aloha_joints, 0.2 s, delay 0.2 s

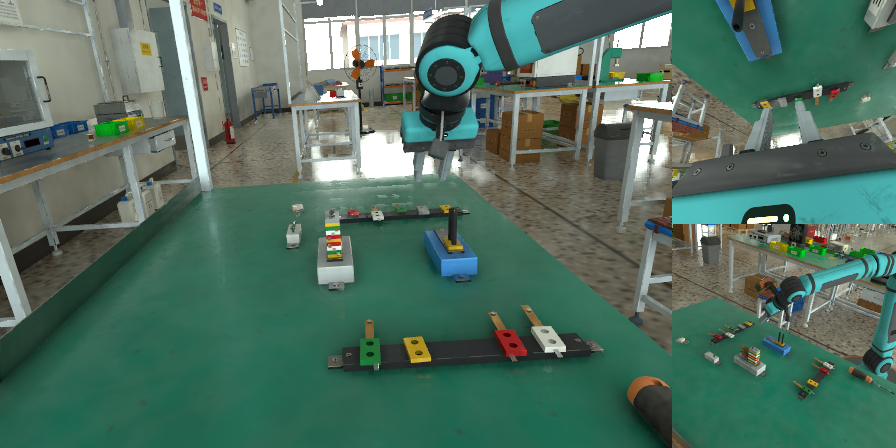R joints 23 7 99 -32 58 70, 694 -376 131, 10 -54 -84, 98 19 0, 32. Base. Camera 714 396 314, 18 -93 -33, -98 -17 -6
[0.398, 0.127, 1.732, -0.565, 1.012, 1.226, 0.29, 0.000, 0.000, 0.000]

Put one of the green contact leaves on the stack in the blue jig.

[0.513, 0.272, 1.553, -0.508, 1.002, 1.096, 0.29, 0.000, 0.000, 0.000]
